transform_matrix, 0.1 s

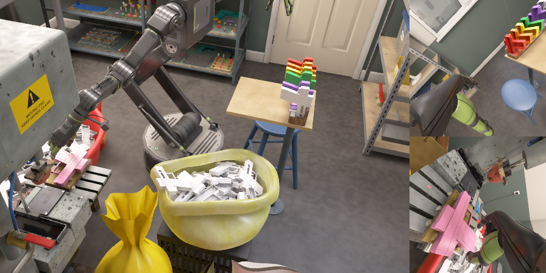R 21 -884 72, -43 0 -90, 0 -100 0, 40, tips 15 9 124, 16 84 125, 6 44 73, -10 40 65, -21 39 59. L 364 338 262, 0 0 -100, -100 0 0, 96, tips 15 12 123, 21 -106 124, 4 -106 125, -13 -107 122, -28 -104 102. Base. Camera 899 -1493 975, -34 68 -65, 88 48 4
right matrix: 0.902 0.002 -0.432 0.021 0.003 -1.000 0.001 -0.884 -0.432 -0.002 -0.902 0.072; gripper: 0.040; thumb: 0.015 0.009 0.124; index: 0.016 0.084 0.125; middle: 0.006 0.044 0.073; ring: -0.010 0.040 0.065; little: -0.021 0.039 0.059
left matrix: 0.000 -1.000 0.000 0.364 -1.000 0.000 0.001 0.338 -0.001 0.000 -1.000 0.262; gripper: 0.096; thumb: 0.015 0.012 0.123; index: 0.021 -0.106 0.124; middle: 0.004 -0.106 0.125; ring: -0.013 -0.107 0.122; little: -0.028 -0.104 0.102
base: 0.000 0.000 0.000

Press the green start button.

right matrix: 0.902 0.002 -0.431 0.028 0.004 -1.000 0.002 -0.885 -0.431 -0.004 -0.902 0.086
left matrix: 0.001 -1.000 0.000 0.364 -1.000 -0.001 0.001 0.338 -0.001 0.000 -1.000 0.262
